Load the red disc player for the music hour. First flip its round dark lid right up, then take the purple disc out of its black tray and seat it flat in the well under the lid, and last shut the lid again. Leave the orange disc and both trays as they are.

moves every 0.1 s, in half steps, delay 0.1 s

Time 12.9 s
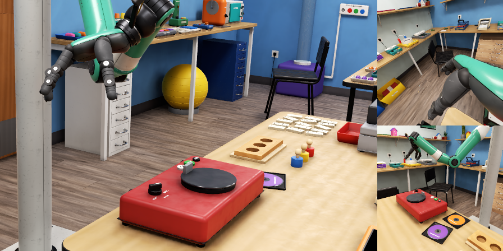C516 R443566546493576436402505517119t521486652i530630654m506630655

hold
Ri499500500m500498500
Ri497500500m500476498
Ri494500500m501446482
Ri493500499m502432454
Rm502449448
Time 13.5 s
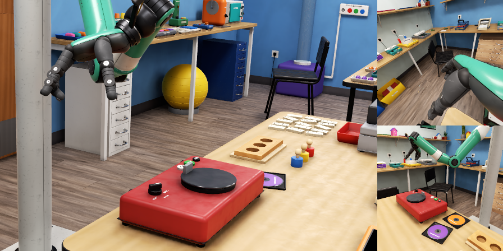C516 R443566546493576436402505517096t521486652i524628653m507577637

Rm502477461
hold
Rm501498492
Ri499499500m500500494
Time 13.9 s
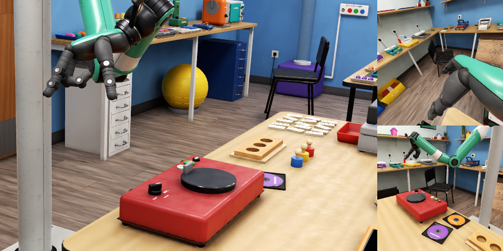C516 R443566546493576436402505517083t521486652i522625654m509554597

R509504510502494501500t500506501i499494500
R524512527502484501500t500511501i499489500
R537520543503476503500t500513501i500491499
R546526551505472504500t500513500
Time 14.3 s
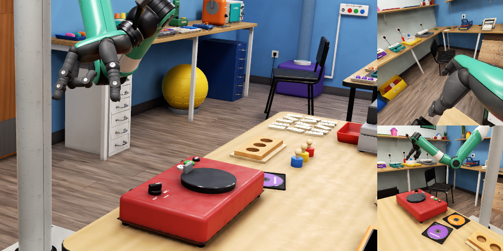C516 R446568550497577436401504509070t522494653i521615656m508555593

R551528555505468504500t500512500i500495499
R552530558505466504500t500506500i500495500
R553530560505464504500t500506500i500495500
R555530561505464504500t500504500i500496500
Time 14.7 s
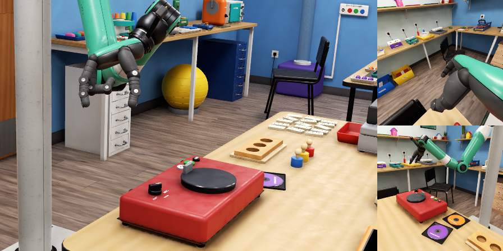C516 R460575565512580441402500481054t522507653i521607655m508555593

R553530560506466502500t500514500i501487500m500500497
R554530559506464502500t500501500i500498500m500499500
R554528559505464504500t500499500i500502500m500500501
R554528559505466504500
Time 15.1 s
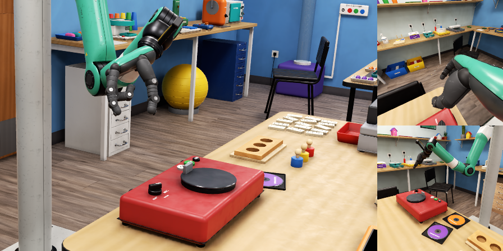C516 R471581577523582447409499459043t522514653i522600655m508554592

R556530559506464502500
R554530559507464503500
R553530556507464503500
R554528554506464502500
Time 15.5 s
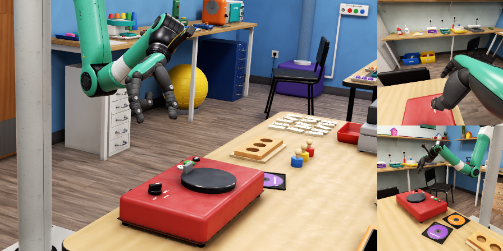C516 R483588590532585458423498436049t522510653i522605655m508555593

R547528549506464502500
R538524539506464502500
R532524532506468502500
R532528532506470502500
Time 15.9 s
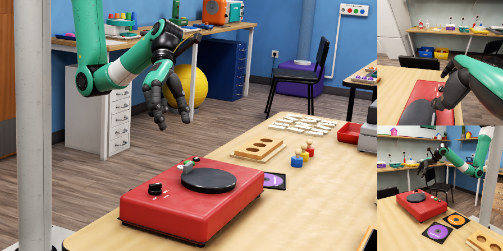C516 R494594602540588473445499416049t522510653i522605655m508555593

R534540533504478502500
R532554537
R525558529
R512554513
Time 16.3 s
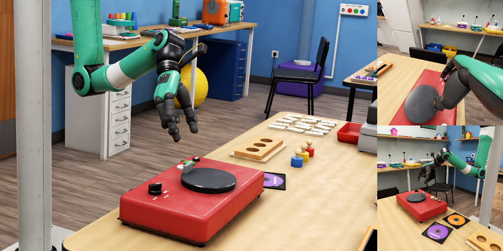C516 R500604609541589478454500411049t522510653i522605655m508555593

R503536503
R502514501
hold
R500500500
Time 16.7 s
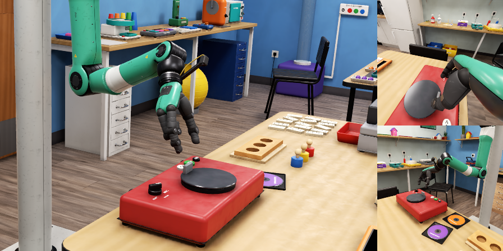C516 R501610610542588478454500411049t522510653i522605655m508555593

Rt500501500i500499500
R501514503t500506500i500495500
R505534509
R509550510i500495500
R507558509t500504500i500495500
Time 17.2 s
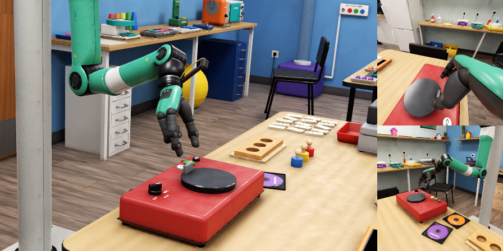C516 R502615611541588478454500411042t522515653i522601655m508555593

R504550506t500504500i500495500m500500499
R503538503t500514499i501486499m500500496
R502522501t500501500i500498500m500499500
R500510500i500502500m500500501
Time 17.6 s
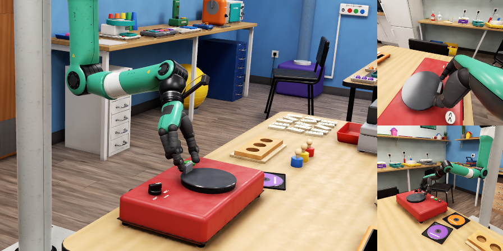C516 R503625612541588478454500411029t522523653i522591654m508555591

Rm500500502
hold
Rt500501500i499500500
Rt500507500i500494500
Rt500513500i501488500
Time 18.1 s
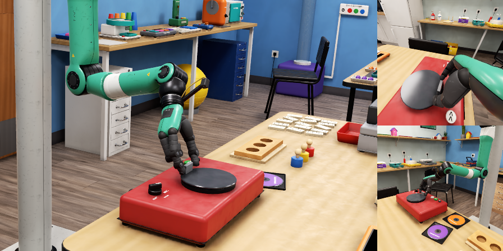C516 R503626612542588478454500411035t522519653i521596655m508554593

Rt499512500i501488500
Rt499500500i500499500
Rt500501499i500497499m500500499
Rt501505498i501493498m500499496
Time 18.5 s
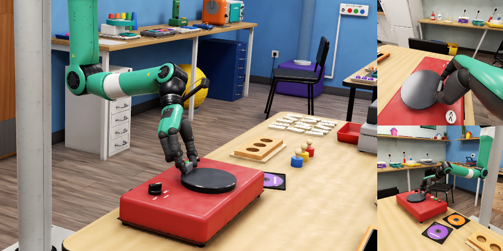C516 R503626612542588478454500411023t521528653i522588655m508554593

Rt501510498i501489498
Rm500500496
R500492500t500509499i501489498m500500496
R502484501m500500496
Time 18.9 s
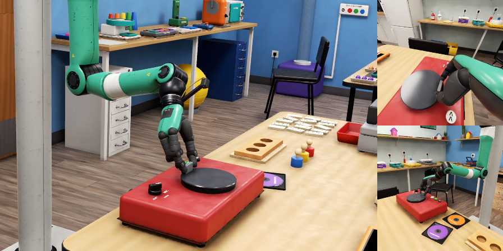C516 R503626612542588478454500411019t522531652i522587654m509554588

R507472499m500500496
R510460496501500503500m500500496
R516448492m500500496
R527440487503500503500
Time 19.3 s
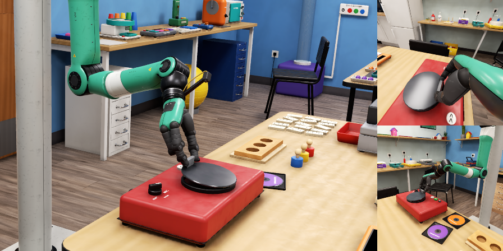C516 R504620612541589478453500412019t521531653i522587654m509554584

R535438482502500505500t501509498m500501497
R544436477502498505500
R552442474
R558448469503500503500m500501499
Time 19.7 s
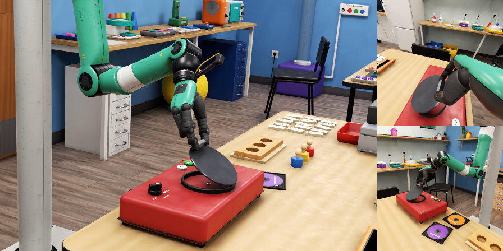C516 R512607608538590480454500411019t521531653i522587654m509555580

R563458467502500505500
R566468466
R563478467501500503500
R560486468501500503500
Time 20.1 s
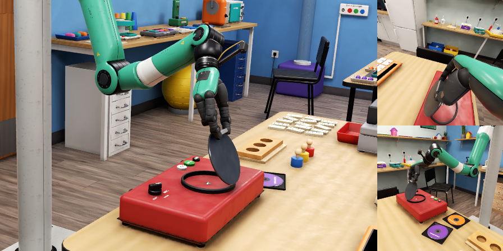C516 R525597601536592481454500411019t522532653i522586654m509556579

R553492472501500503500
R544498477t501509498i502489498
R534500481500500500500
R522500487
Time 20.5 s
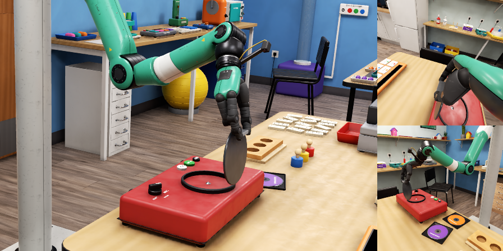C516 R538596594533593483454500411018t522532653i523585654m509556579

R513500494
R505500498
hold
hold
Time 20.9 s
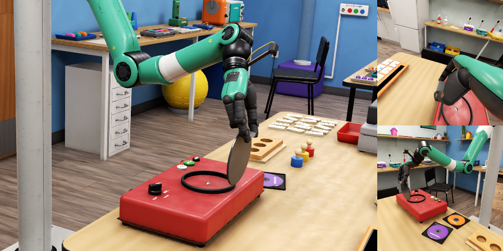C516 R540597593533593482454500411018t521532653i523585654m509556579

Rt501510498i501490498
R502498501t500505499i500495499
R503498499t500501500i500499500
R503496499t500499500i501500500
R500490500i500501500
R499474502t500499500i500501500
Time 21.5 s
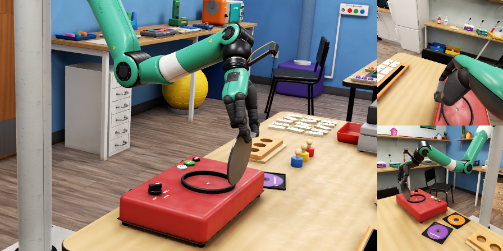C516 R540596593533593482454500411022t521529653i523587655m509556579

R501458507t501497500i500502500
R509456532500502500500t500491500i499509500m500499506
R519466560499504497500t500485500i499514500m500498509
R527484582497506497500t500482500i499518499m500498509
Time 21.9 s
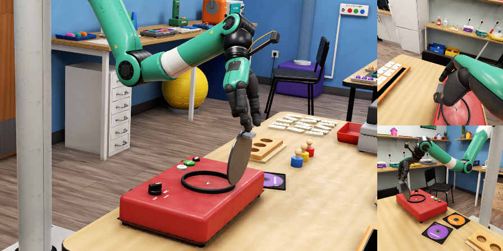C516 R542588598534592482453500412029t521524653i522593655m509555582

R532502597497508497500t500481500i499518499m500500507
R534514602499508497500t500481500i500518500m500501505
R534524602499508497500
R534536598499508497500m500500502
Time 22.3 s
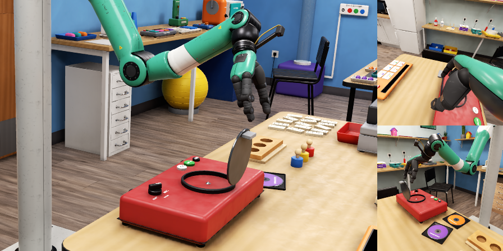C516 R549588618536591478448500415063t521501653i521616655m509554591

R533548595500508496500
R530556590498506495500m500500501
R527562587497506497500
R528562585499506497500
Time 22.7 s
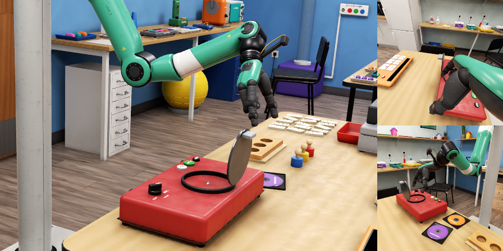C516 R555597636537589474443499418069t521497653i521619655m509554592

R529564583500506496500
R529566583500506496500
R528568580500506496500
R525576573500506496500
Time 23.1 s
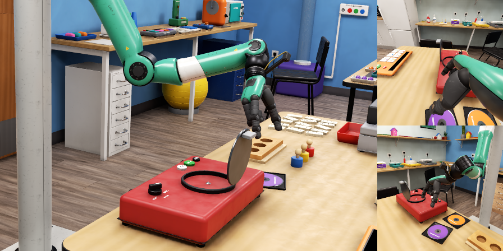C516 R561611655538587470439500421070t521497653i521619655m509555593

R520582562499506497500
R516584550499504497500
R513580538501502498500
R508566523501502498500
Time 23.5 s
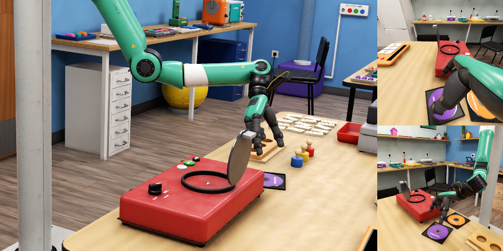C516 R566629669539586466435499424070t521497653i522619655m509555593

R505550515501502498500
R500528506
R499508502
R500500500
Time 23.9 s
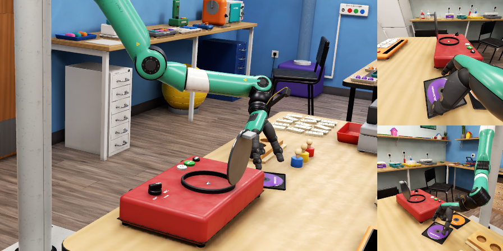C516 R567641672539585466434500425070t521497653i522619655m509555593

hold
R499502497
R491514494
R484530491
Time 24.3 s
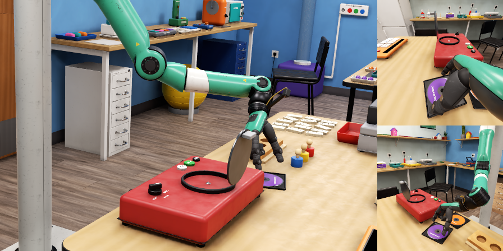C516 R567641672539585466434500425070t521497653i522619655m509555593

R484536491
R489536495
R494528498
R498518499
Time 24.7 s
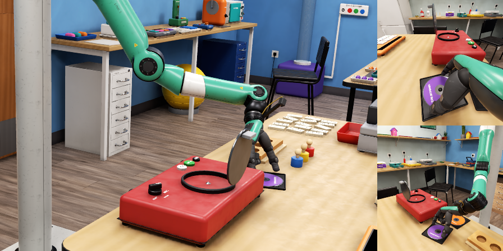C516 R564650671539585466434500425070t521497653i522619655m509555593

R500510500
R499508502
hold
R500506500
hold
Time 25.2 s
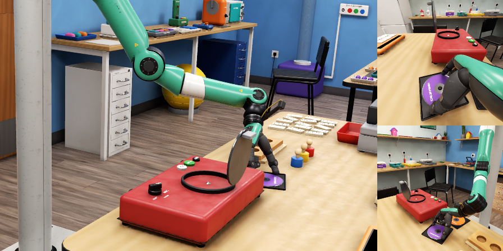C516 R564651671539585466434500425070t522497653i522619655m509555593

Ri499500500
Rt499504500i499497500
Rt499510500i499492500
Rt499512500i499488500
R498506499t499507500i500488500
Rt499506500i500494500
Ri500497501
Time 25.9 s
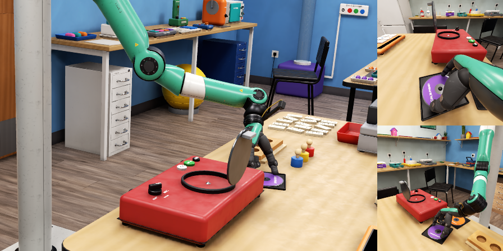C516 R564651671539585466434500425060t523503653i522614654m509555593

Rt499509501i500493501m500500497
Rt499513501i500489501m500499496
Ri500488501
Rm500500496
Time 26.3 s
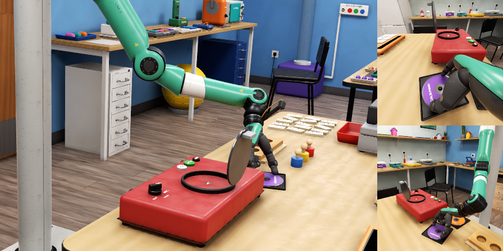C516 R564651671539585466434500425059t523504653i522614655m509554590

Rm500500496
Rm500500496
Rm500500496
hold
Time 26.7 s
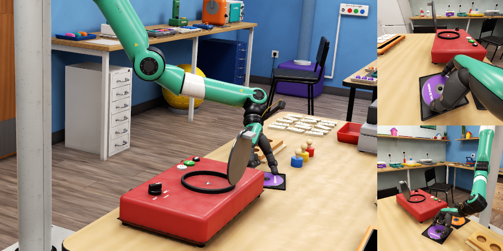C516 R564651671539585466434500425059t523504653i522614655m509554586

R498504499m500500496
R498500499
R500492500m500500497
R500484500
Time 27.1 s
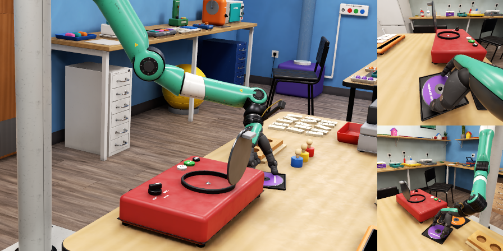C516 R564651671539585466434500425059t523504653i522614655m509554581

R500470500m500501498
R500458500
R500440500500498500500
R500424500
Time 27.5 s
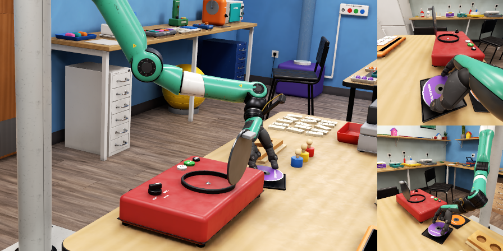C516 R564643671539586466435500424059t522504653i521614655m509555579

R497410497500498500500
R491406490500496500500
R470422468500494500500
R448448447498492499500
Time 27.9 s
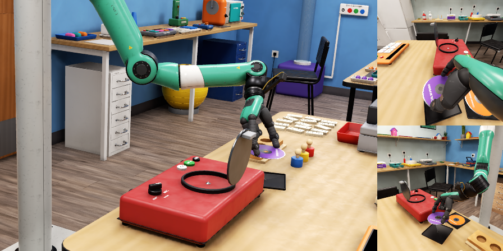C516 R563626670540586468436501423059t522504653i521614655m509555579

R433476432498492499500
R425492424497492501500
R423500423497492501500
R425502424500492500500
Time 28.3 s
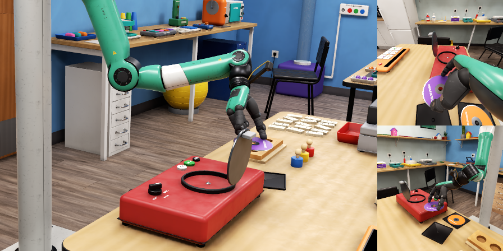C516 R547618654543586471442501418059t522504653i521614655m509555579

R425502424500494500500
R426502422498494499500
R429504419498492499500
R435508415497492501500
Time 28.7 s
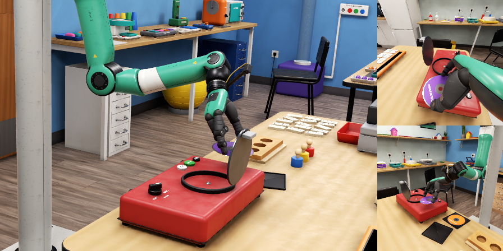C516 R533619639544586474447501415059t522504653i521614655m509555579

R445512411497494501500
R455514408498496499500
R464516412498496499500
R473516422
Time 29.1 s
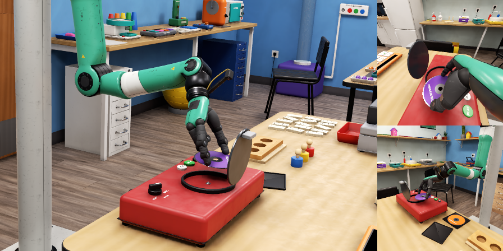C516 R521621620546586476452502412059t522505653i521614655m509555579

R484514439498498499500
R488512456
R493506475
hold
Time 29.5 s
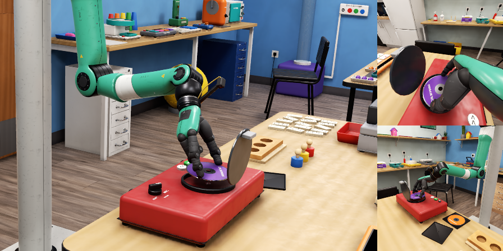C516 R516625606546586477454501411059t522505653i521614655m509555579

hold
hold
R502512501494500493500
R504522500492500488500
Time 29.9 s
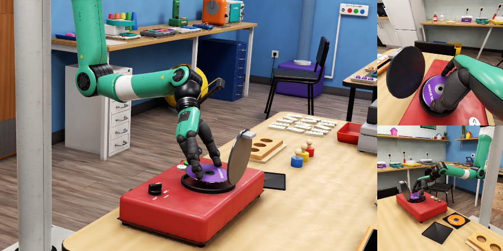C516 R517625605547585476454501411059t522505653i521614655m509555579

R502524501496500490500
R502520501498500495500
R500516500
R500514500
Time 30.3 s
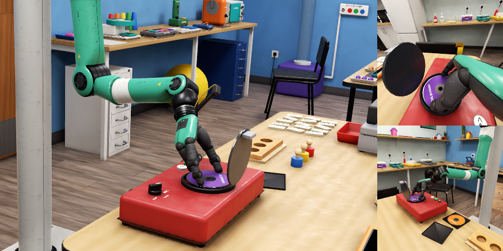C516 R517629605552581473454501411059t522505653i521614655m509555579

R500512500
R500510500
hold
hold
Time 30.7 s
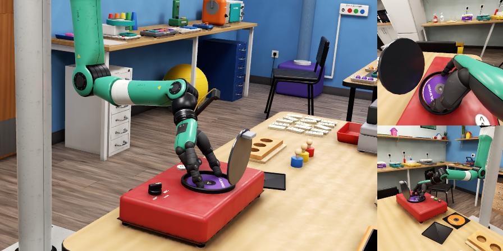C516 R517632605552581473454501411059t522505654i521614655m509555579

Rm500501500
Rt499507500i500491500m500500503
Rt499500500i500497500m500499508
Rt499495500i500502500m500499509
Rt499494500m500500508
